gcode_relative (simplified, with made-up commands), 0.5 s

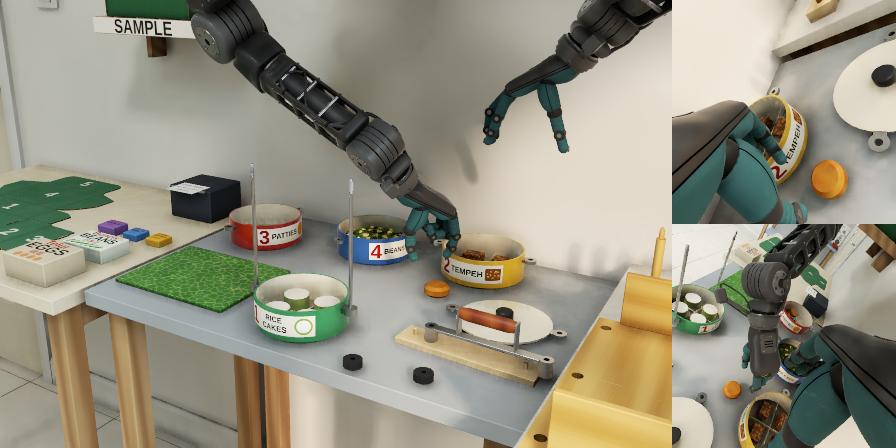R 299 -260 1041, 0 0 -100, -1 100 0, 96, tips 15 -12 123, 21 106 124, 4 106 125, -13 107 122. L 281 -116 830, 11 9 -99, -71 71 -1, 29, tips 15 -16 124, 15 -77 126, 7 -44 74, -10 -40 66. Base. Camera -814 -603 1294, 80 50 -33, 53 -85 0

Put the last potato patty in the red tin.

T2 G91 G1 X-1.4 Y-6.7 Z-5.0 A0.0 B0.0 C0.0 S30.6
T2 M100 (thumb) 0.0 1.9 0.0
T2 M100 (index) 0.0 -1.9 0.0
